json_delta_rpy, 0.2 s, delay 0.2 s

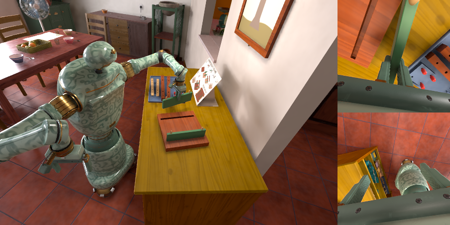R 387 -425 230, 0 0 -100, -86 -51 0, 110. L 476 366 134, -1 1 -100, -84 55 1, 15. Base. Camera 855 -600 851, -32 70 -64, 88 46 6

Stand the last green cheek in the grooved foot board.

{"left": {"position": {"x": 17.5, "y": -30.9, "z": -7.0}, "rotation": {"roll": 0.0, "pitch": -0.1, "yaw": -5.6}, "grip": 0.00}}
